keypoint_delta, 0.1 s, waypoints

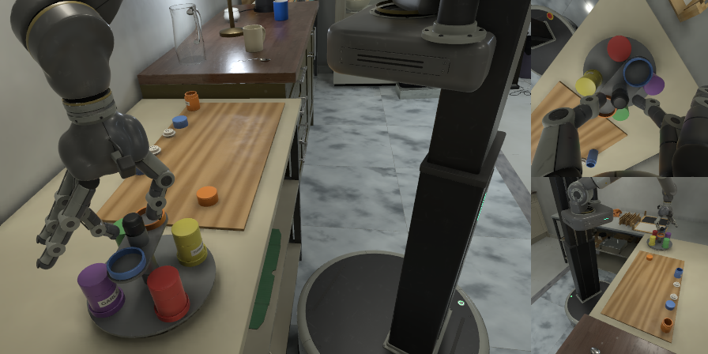R -240 363 444, 0 100 0, -83 -1 -56, 44, tips 0 -35 176, 30 124 158, 0 32 178, -30 119 162. Base. Camera 533, -4 56 83, 100 8 0

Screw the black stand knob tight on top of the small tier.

R498502500458500532542500468t500500500i500501500m500500500r500502498 B500500500
